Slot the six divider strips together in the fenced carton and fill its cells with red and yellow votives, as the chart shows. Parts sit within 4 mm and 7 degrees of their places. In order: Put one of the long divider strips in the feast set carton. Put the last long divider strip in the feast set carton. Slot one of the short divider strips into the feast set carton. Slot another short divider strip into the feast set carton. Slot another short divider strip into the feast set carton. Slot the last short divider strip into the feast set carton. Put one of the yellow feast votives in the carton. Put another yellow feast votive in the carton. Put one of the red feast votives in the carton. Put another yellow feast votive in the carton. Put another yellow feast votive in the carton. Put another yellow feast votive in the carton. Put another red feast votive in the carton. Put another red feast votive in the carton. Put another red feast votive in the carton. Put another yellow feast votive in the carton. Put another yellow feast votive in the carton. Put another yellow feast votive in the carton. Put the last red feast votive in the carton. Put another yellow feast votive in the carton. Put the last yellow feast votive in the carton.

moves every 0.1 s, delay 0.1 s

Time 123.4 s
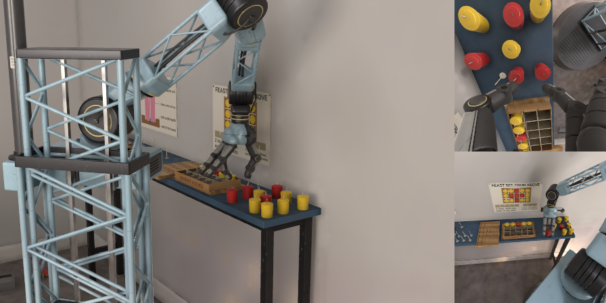C513 R511635745498600500407498462046t500464676i530625657m500534678r470623658e509495657

R513500464500518500500
R513500464499518500500
R512500463499518500500
R513499464500518500500e479485485
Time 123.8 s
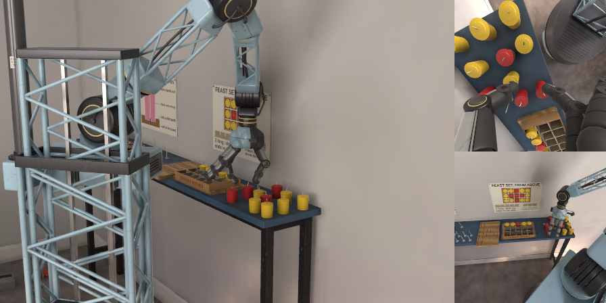C513 R517635729497600500401498489046t500464676i530625657m500534678r470623658e501490646

R512499465500517500500e475478497
R512499468500516500500e474475507
R509499476499512499500e480481508
R506499484499508499500e488489506
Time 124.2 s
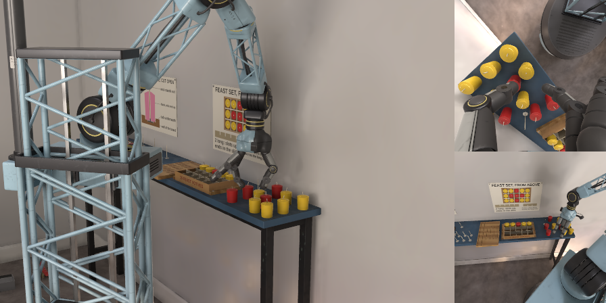C513 R522635715497600501401497514046t500464676i530625657m500534678r470623658e491481643

R503500492500504500500e494494504
R501500498e499498502
Re500500501
hold
